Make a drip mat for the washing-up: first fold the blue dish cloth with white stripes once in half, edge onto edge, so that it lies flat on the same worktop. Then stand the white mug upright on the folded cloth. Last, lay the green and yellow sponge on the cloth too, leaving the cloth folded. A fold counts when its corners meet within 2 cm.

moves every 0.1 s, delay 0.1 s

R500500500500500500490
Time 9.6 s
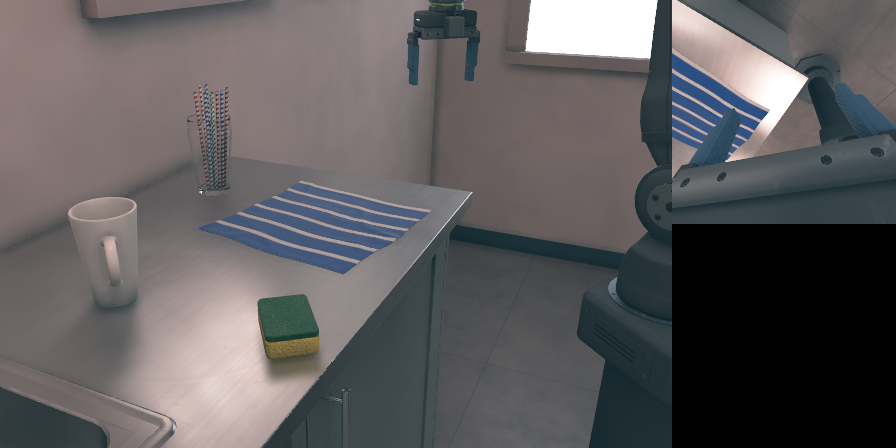C523 R553560566500600500594500533110

R499505496
R497512489500501500472
R494521480500503500500
R492529473500504500473
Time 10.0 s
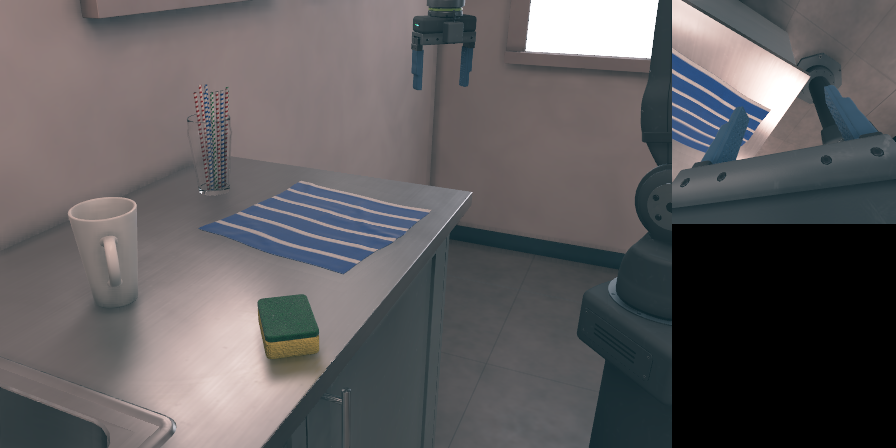C523 R552565562500600500595500532082

R492535469500504500500
R491537467500504500479
R490538466500505500500
R490538466500505500483
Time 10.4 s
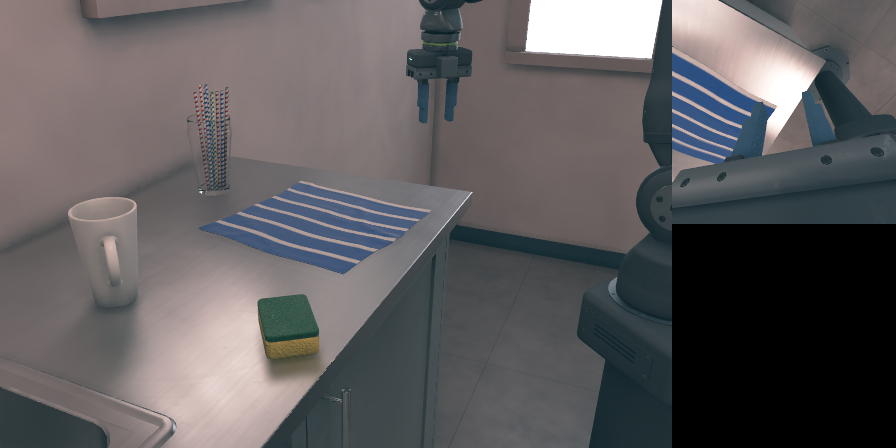C523 R548580548501600500597499525041

R491536467499504501500
R491533467499504501500
R492527471500504500500
R494520477500503500500
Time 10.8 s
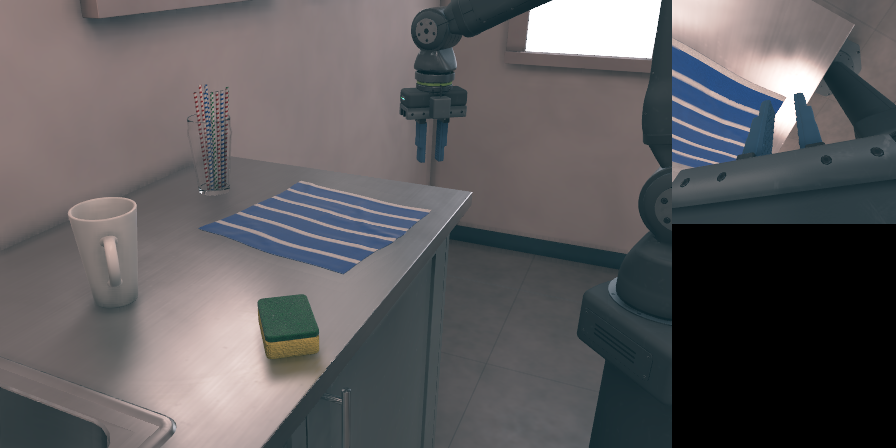C523 R544595534501600500598499519025

R497511486
R498505493
hold
hold
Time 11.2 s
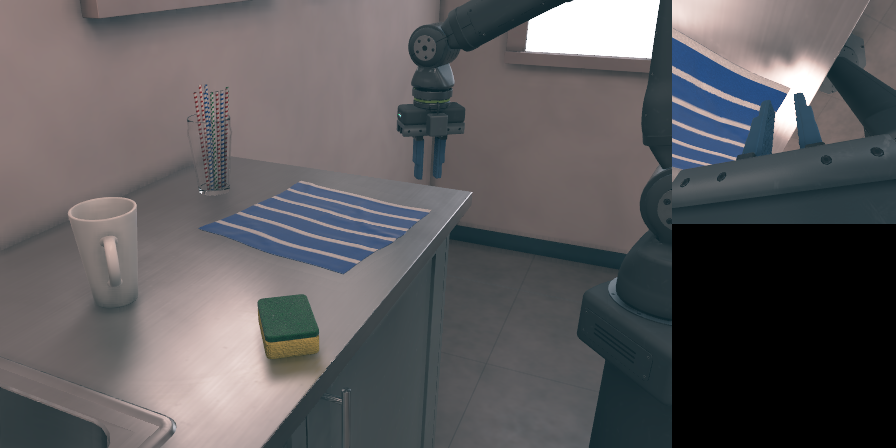C523 R544597531500600500598500518025

R500501500
R501509499
R502518496
R503525495
R503526494
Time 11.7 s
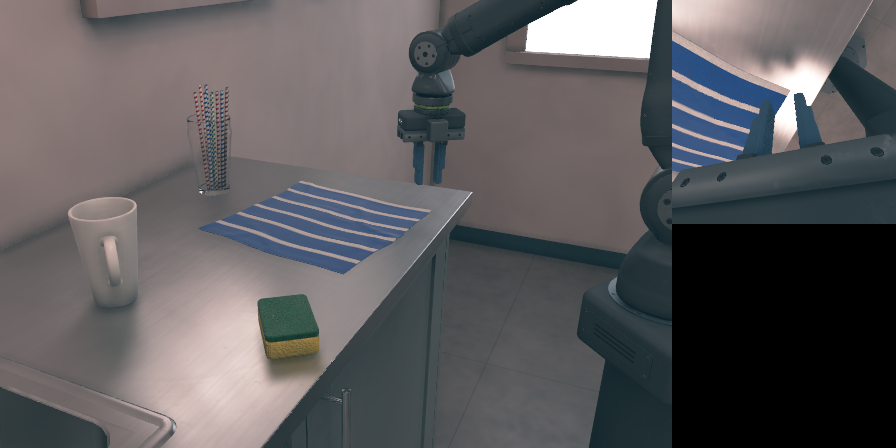C523 R544603530500600500598500518025

R502522496
R501517497
R501514499
R501512499
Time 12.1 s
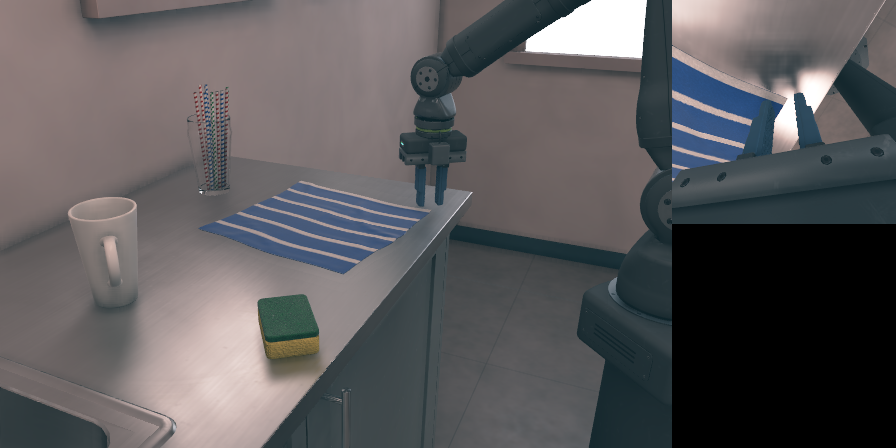C523 R545610529500600500598500518025

R500507500
hold
R500503500
hold
R500503500500499500492
R500502500
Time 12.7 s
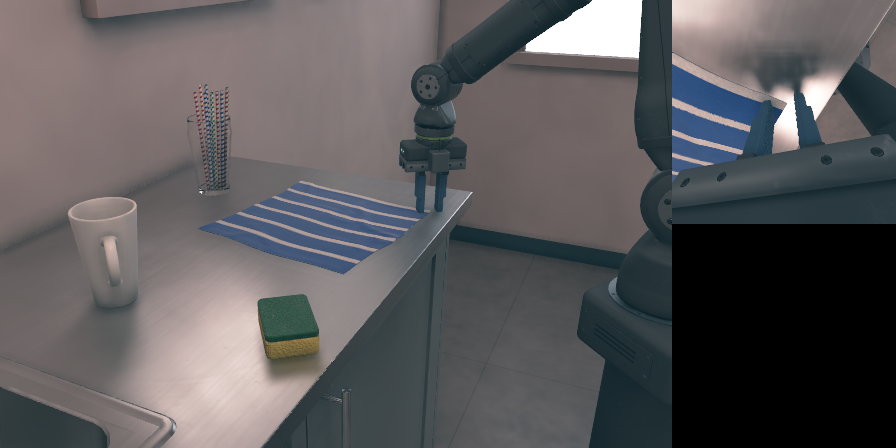C523 R545612528500600500598500519024

R499501500500500499485
hold
R498502499500500499483
R499501499500500500500
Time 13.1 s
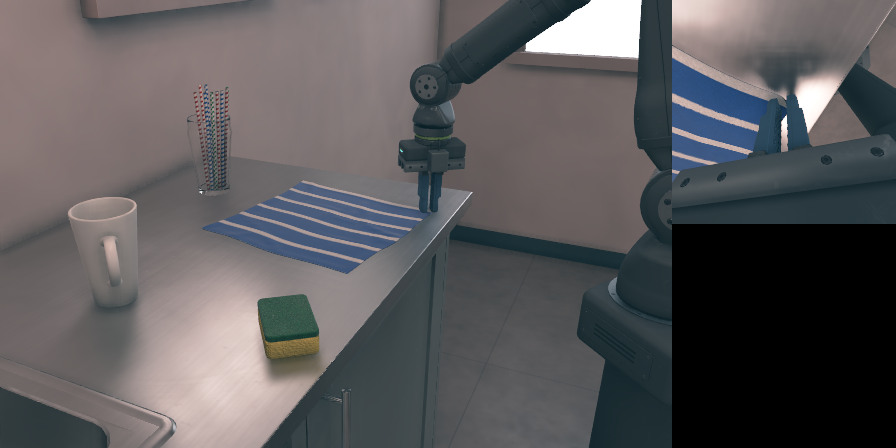C523 R545612528500600500598500519001

R499502499
R499502500
hold
hold
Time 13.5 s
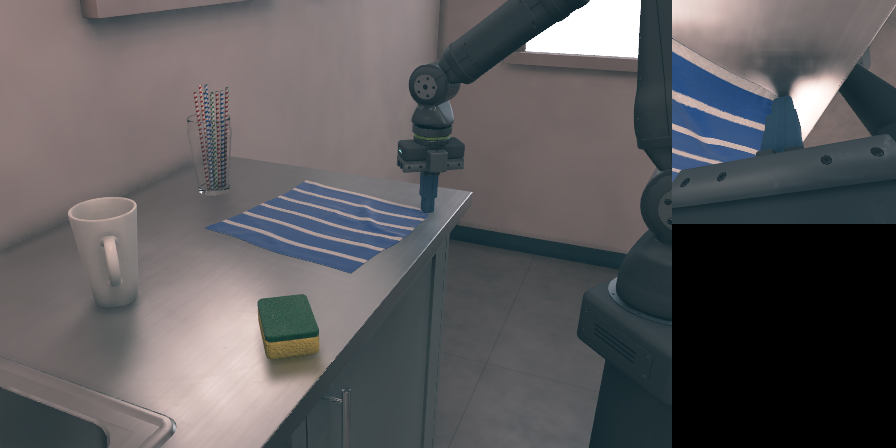C523 R544612528500600500598500519000

hold
R492494503
R482485507
R472478508500498500500
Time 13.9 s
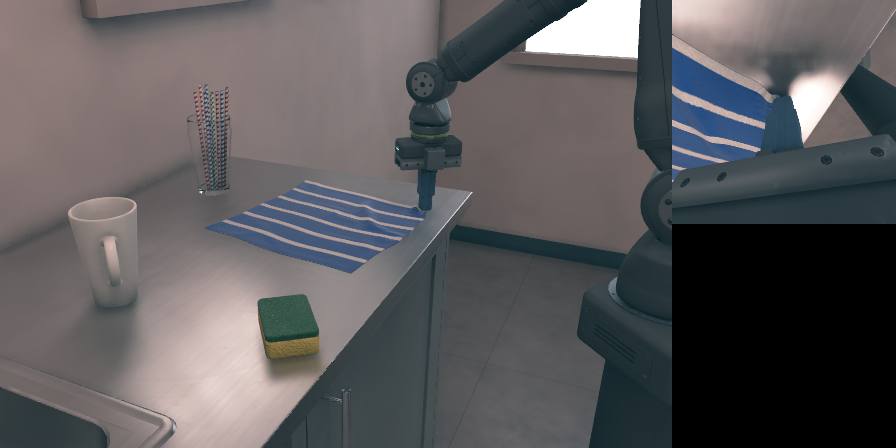C523 R541609529500600500598500519000

R469475506500496500500
R479483503
hold
hold
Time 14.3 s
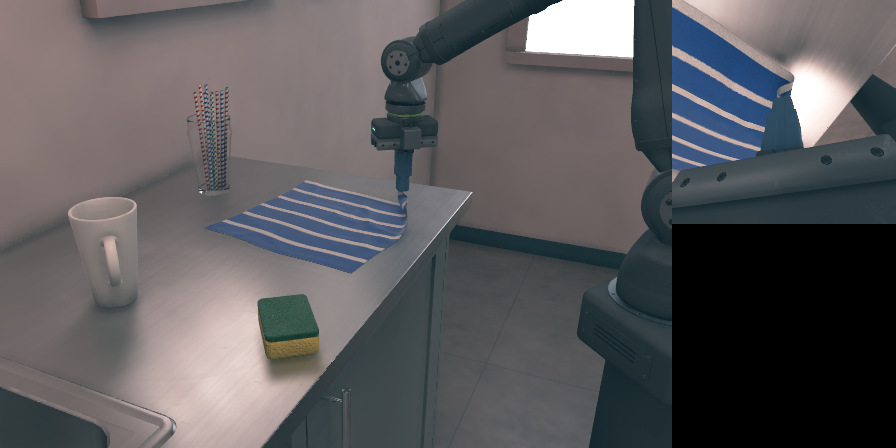C523 R532603531500600500597500522000

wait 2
R489492499500493500500
R478485497500485500500
R471483493500481500500
R472484490500481500500
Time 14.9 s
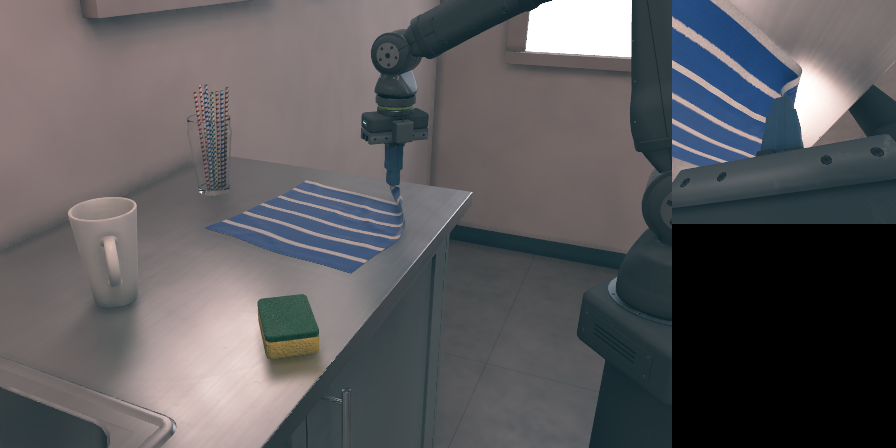C523 R525598530500600500592500538000

R473486487500481500500
R473488485500481500500
R473490481500480500500
R475491479500481501500
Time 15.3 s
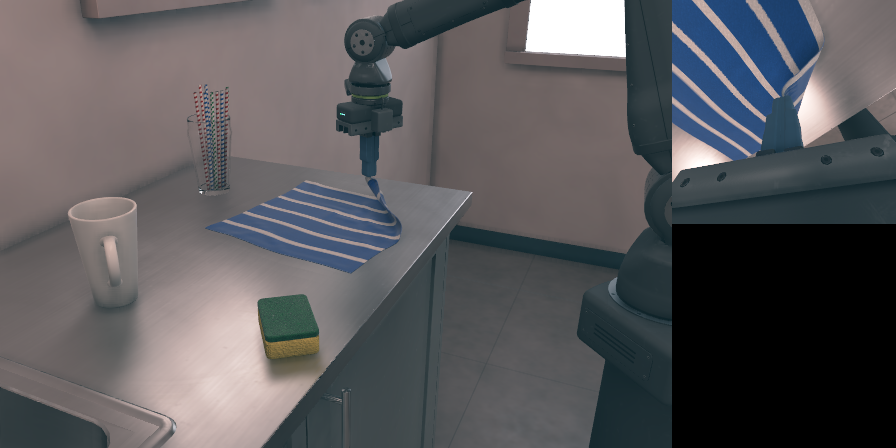C523 R514593523501600500578499562000

R477493477500481501500
R479496476500481500500
R480498473499480500500
R482499472499481500500
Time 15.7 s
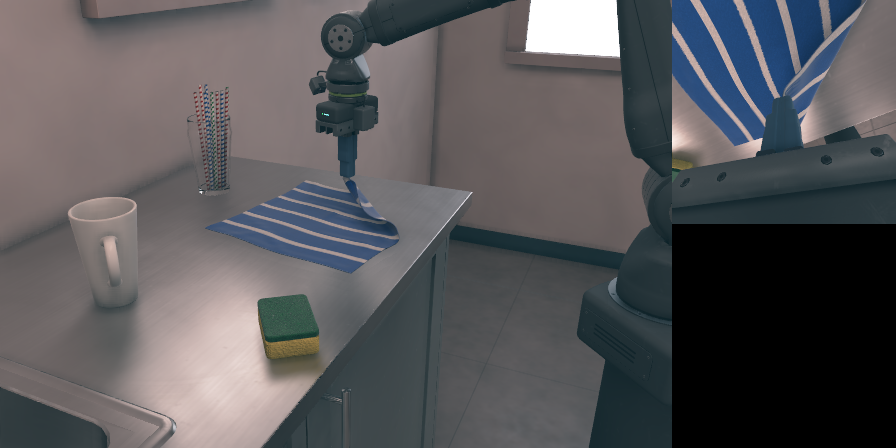C523 R505590513500600500558500581000

R484502470500481500500
R486504469501481500500
R489505469503481501500
R492506470505482501500
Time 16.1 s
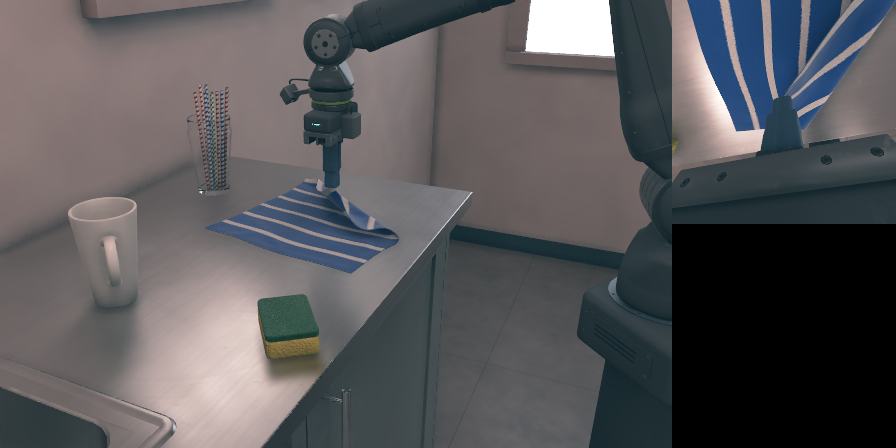C523 R499592501500600502534498594000

R497505471507482501500
R500504471508482500500
R505501471508483500500
R508499472508484499500
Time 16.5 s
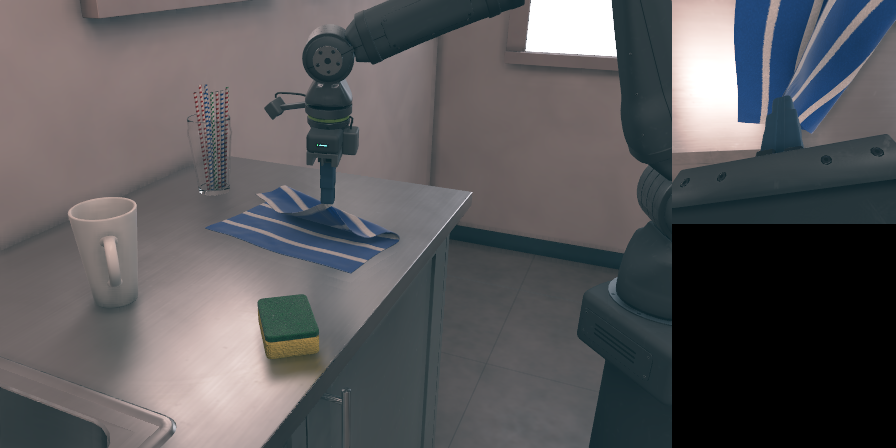C523 R499593489498599513510488599000

R513498471509483499500
R516499471509483499500
R521500472510485499500
R521505474511487499500
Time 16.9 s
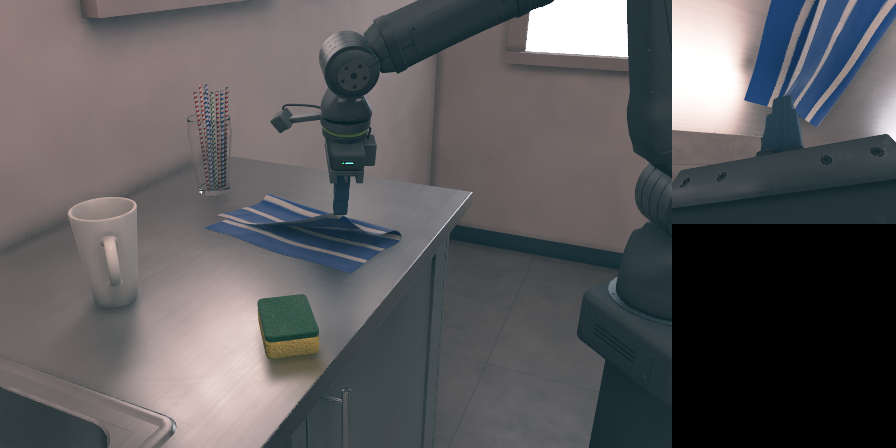C523 R506593477494597525487474596000

R513517477512492500500
R502528482511498501500
R497530487509500501500
R496526492507500501500
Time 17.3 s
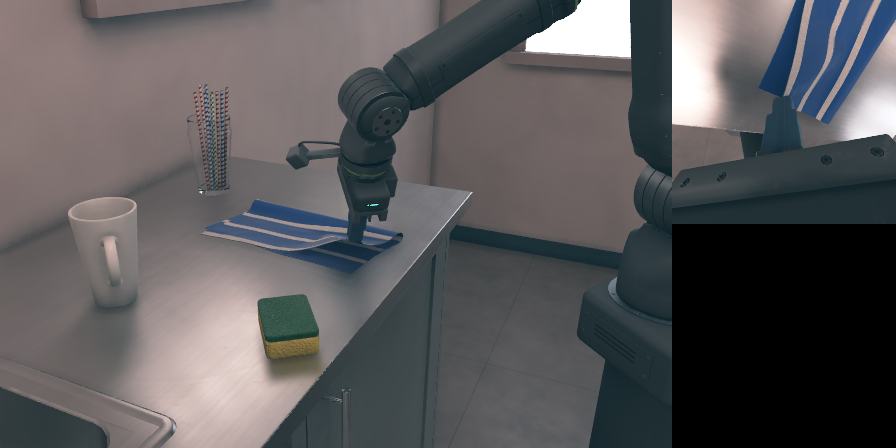C523 R508602469491591539481460589000

R497523495506500501500
R498519496505500501500
R499512498503500501500
hold
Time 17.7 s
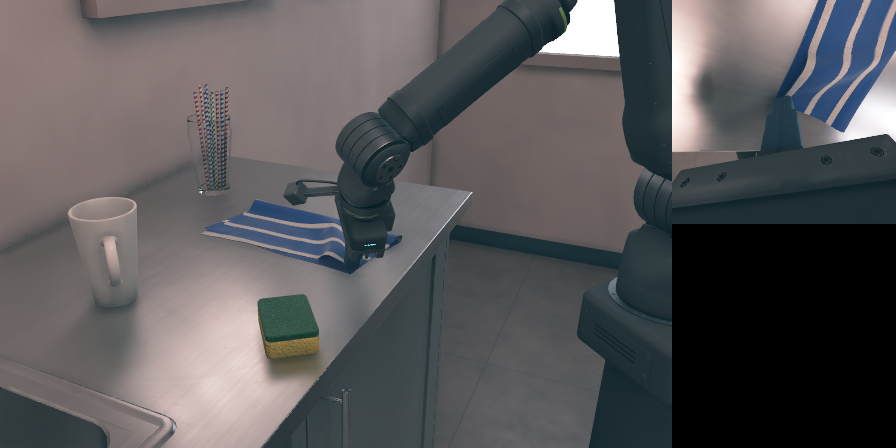C523 R507610467490588546481453586000

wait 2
R500499500500500500514
R500498500500500500516
R500498499
R501498498500500500513
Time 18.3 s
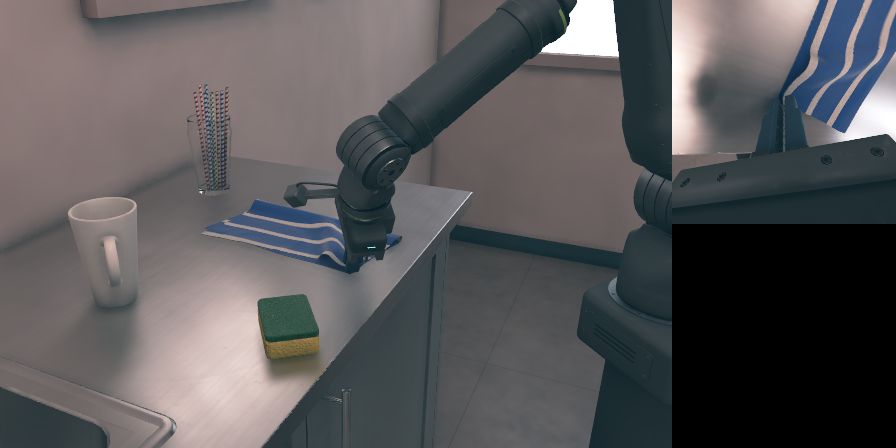C523 R507609467490588546481453586016

R501498495
R501496492500500500509
R498488492
R496479494500500500509
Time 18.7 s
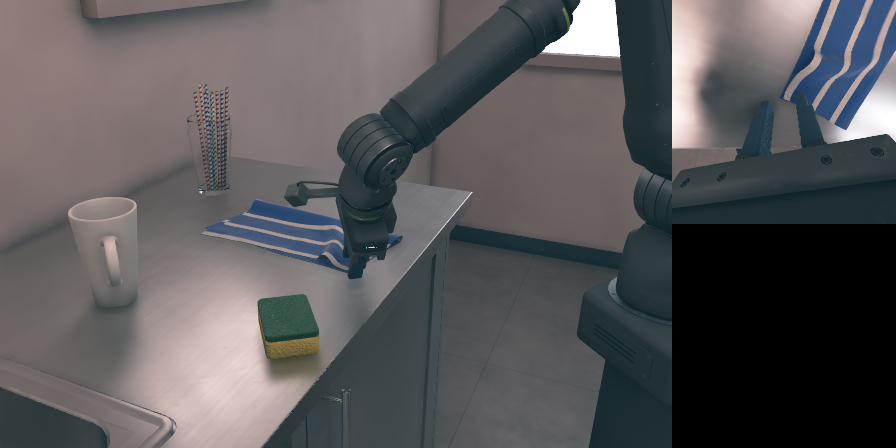C523 R508607464490588546481453586027

R494476495
R494479495
R496487497
hold
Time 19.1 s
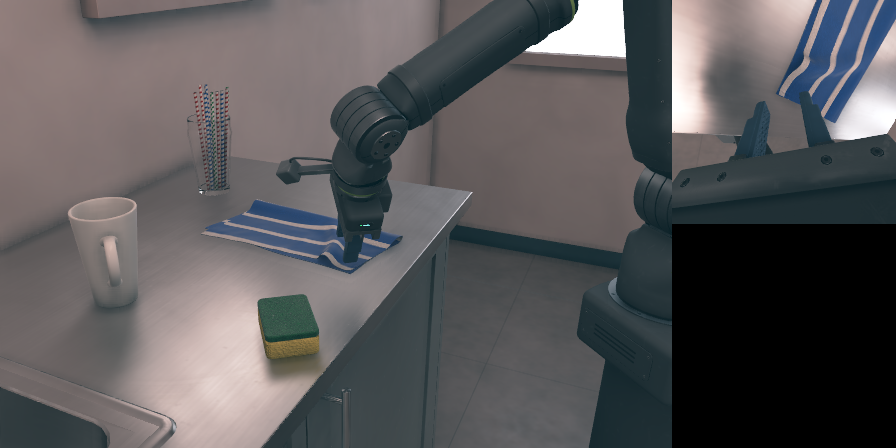C523 R505599463490588546481453586036

hold
hold
R495498503499496499500
R489496507498492498500
R482494511498487496500
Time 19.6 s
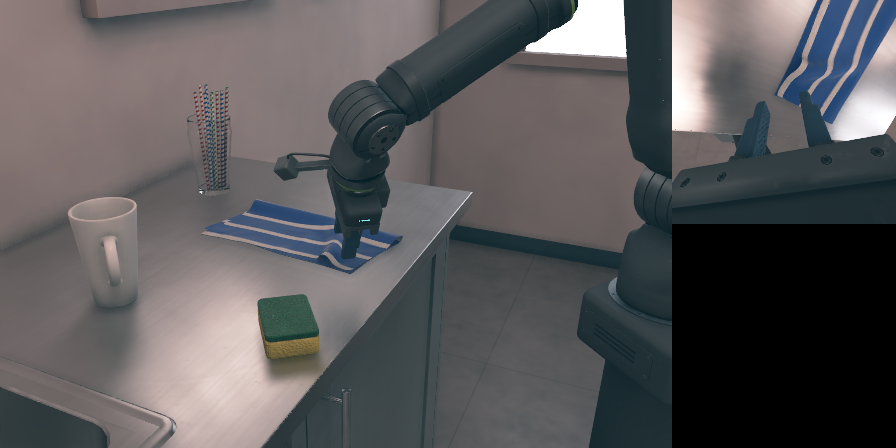C523 R503598464489589544476455586036

R478494514498484495500
R474494516497481495500
R474494516496481495497
R476496515497481495500
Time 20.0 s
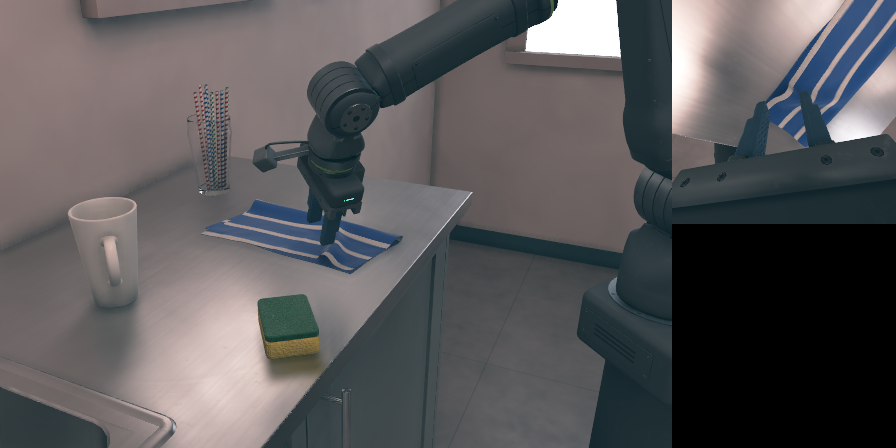C523 R494595470485592537452461578036

R477497514497481495500
R478498513497481495500
R477498514497481495500
R476499514497481495500
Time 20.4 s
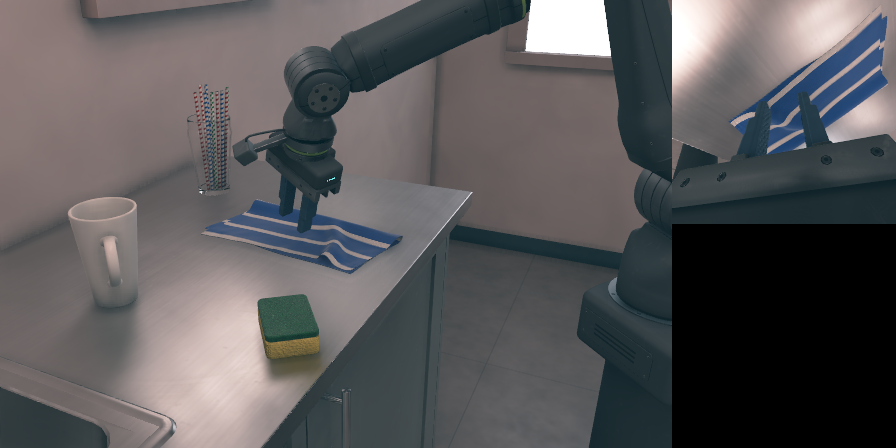C523 R484594475484594529430468564033

R476500515497481495497
R476501515497481494500
R476500515497482495500
R475500515497481495500
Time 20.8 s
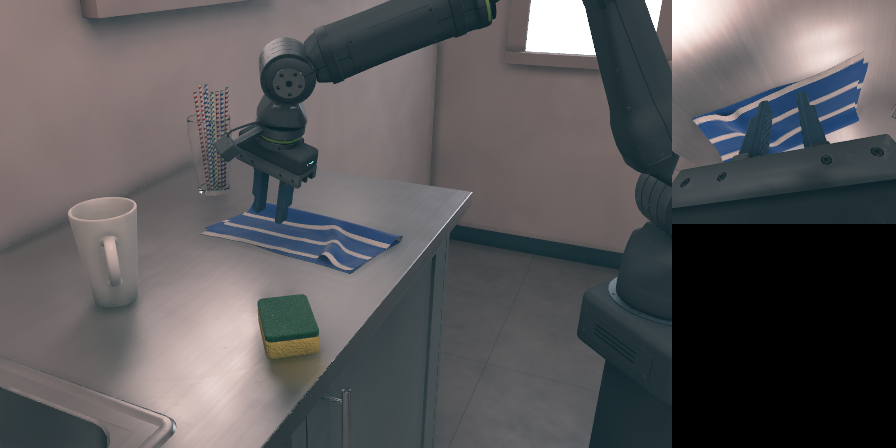C523 R474594482485597520413477544030

R477500515497481495497
R477501515497481494500
R478501514497482495500
R479501514496482495500
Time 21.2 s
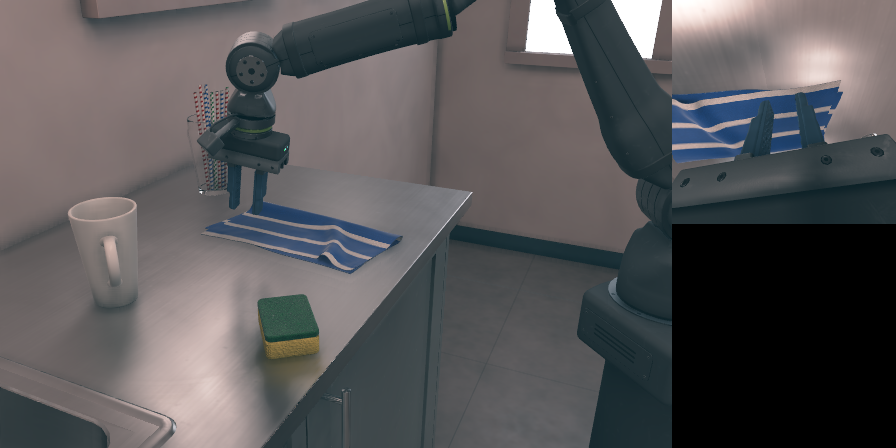C523 R464595488488599512403486520027

R479501514496481495497
R480502513497481495500
R480502512497481495500
R477503515497481495500
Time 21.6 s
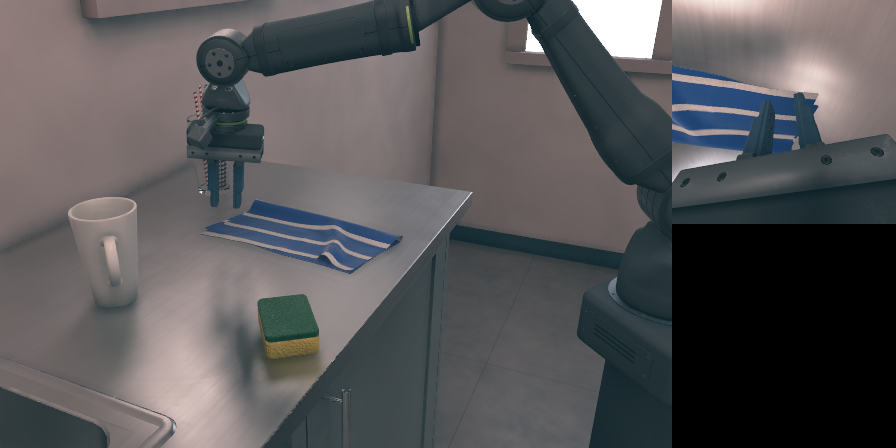C523 R455595494495600504401495490024

R475505518497482495500
R479506514498486496500
R486504510498490497500
R493502504
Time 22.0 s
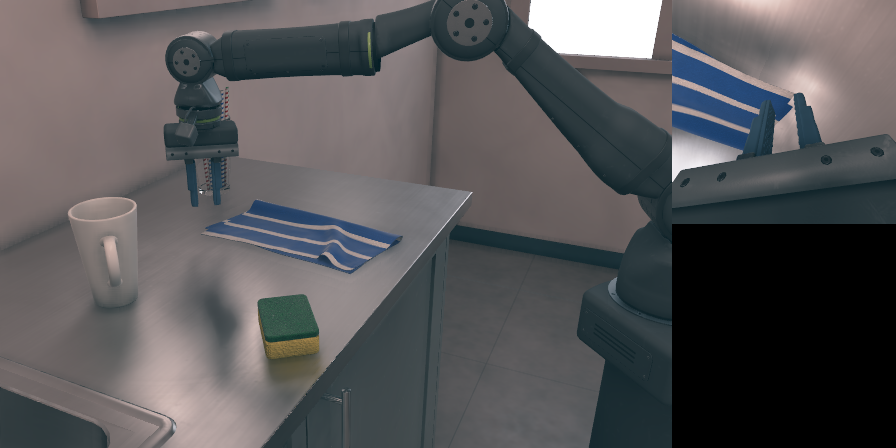C523 R447597499500600500404500473024

hold
hold
R500500500
R499501501
R498508503
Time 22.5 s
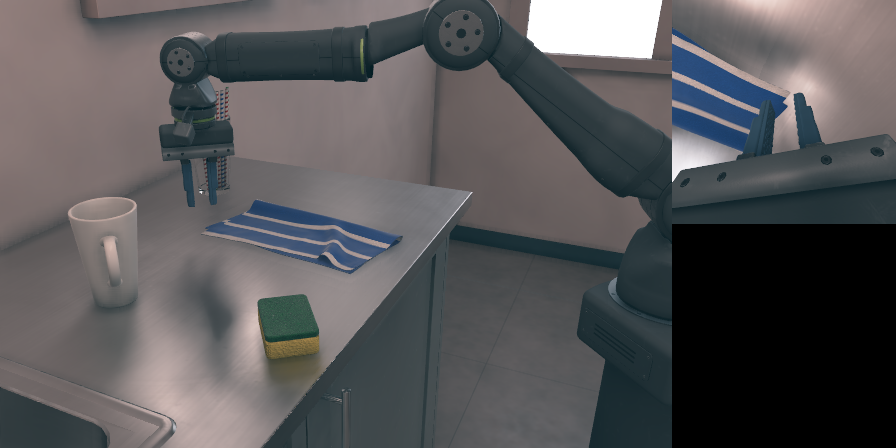C523 R447597499500600500404500472024

R498517505
R497524507501500499500
R496524508
R497522506500500499500
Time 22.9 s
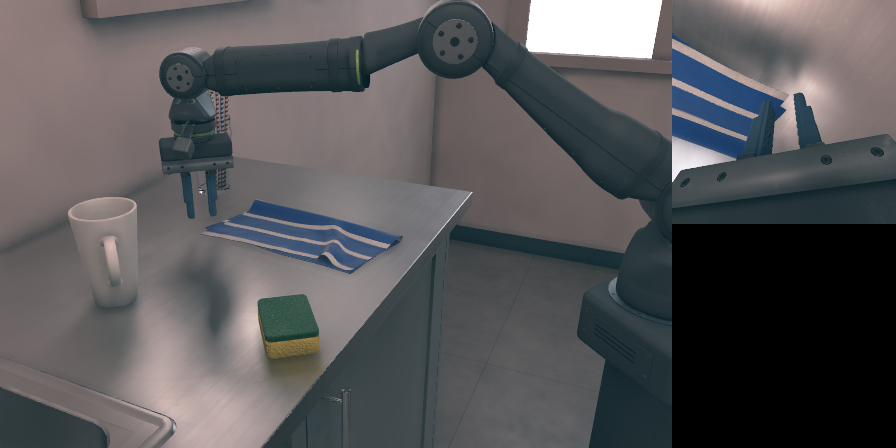C523 R445607502501600500404501472024

R498516504
R499514502
R500511501
R500507501
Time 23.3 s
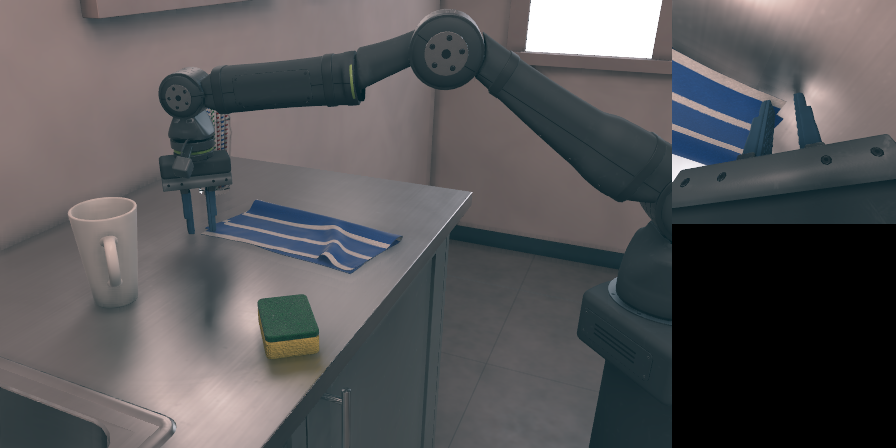C523 R445612503501600500404501472024

hold
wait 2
R501501500500500500492
R501501500500500500485
R502501500
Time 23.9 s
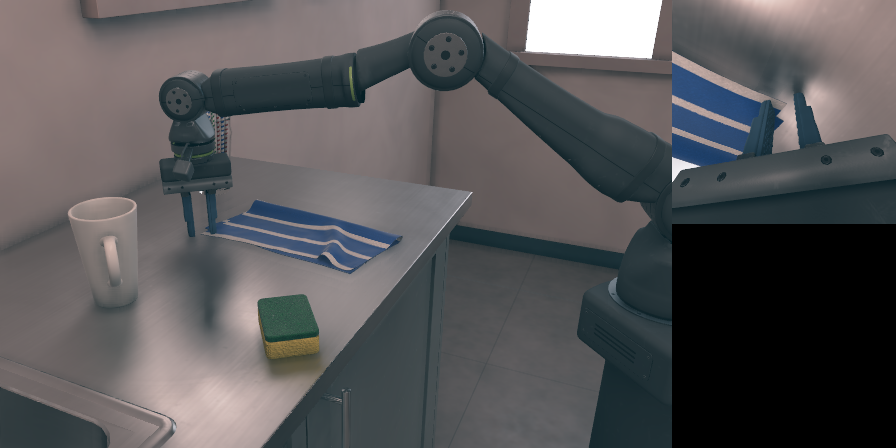C523 R445612503502600500404502472024

R502501501500500500476
R502501501
hold
R501501500
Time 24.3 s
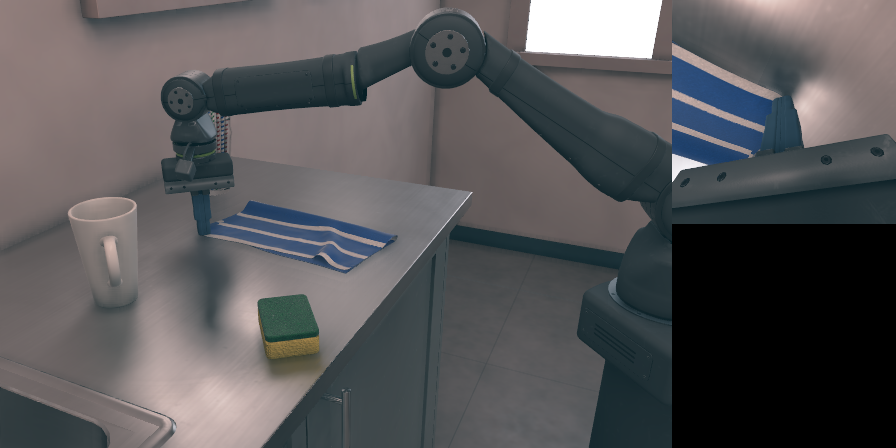C523 R446612503502600500404502472000

hold
hold
hold
R502490502
R504478506
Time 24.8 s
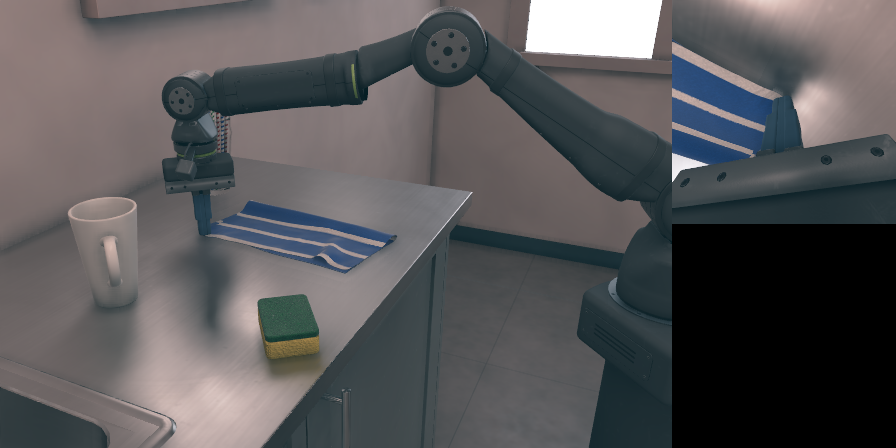C523 R446612503502600500404502472000

R506469509
R507468511
R508468514
R506476515
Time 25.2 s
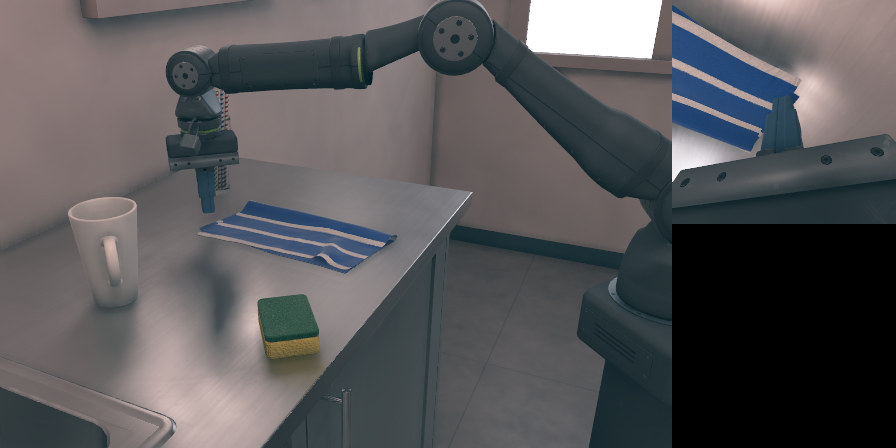C523 R448600507501600500404501472000

R500497509
R492520500
R490529496
R492525497
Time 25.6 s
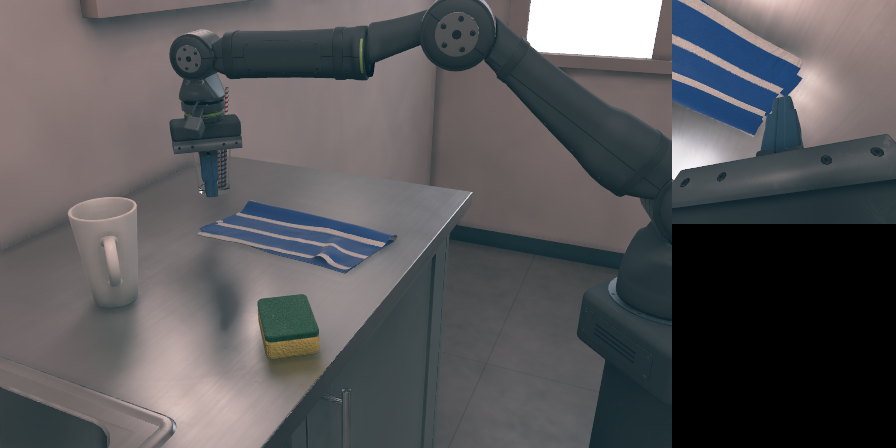C523 R447601510502600500404502472000

R494522498
R495519498
R497512499
hold
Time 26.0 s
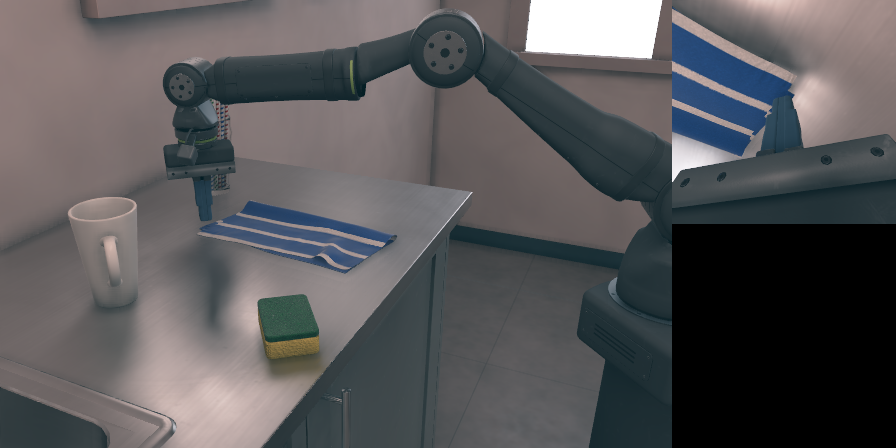C523 R445609509502600500404502472000

hold
hold
R499492492500500500513
R498484483500500500528
R498482477
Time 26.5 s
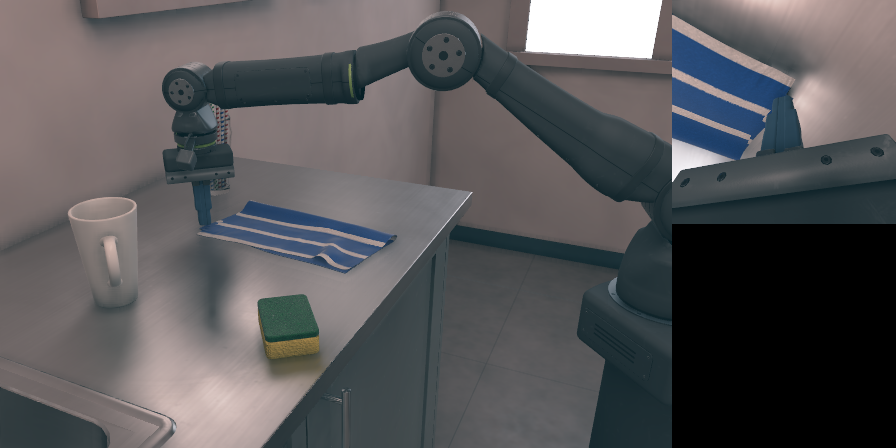C523 R445608507501600500404501472000

R498487478
R499493485
hold
hold
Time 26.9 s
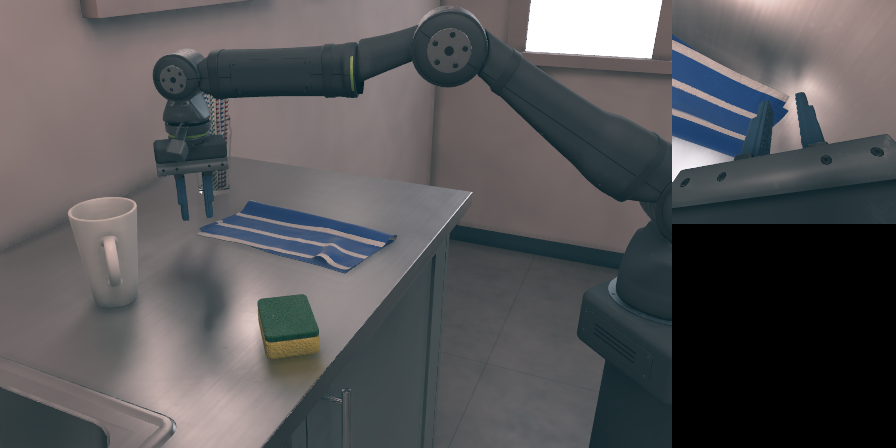C523 R444603500501600500404501472028

hold
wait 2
R499508504
R498515507
R498518508
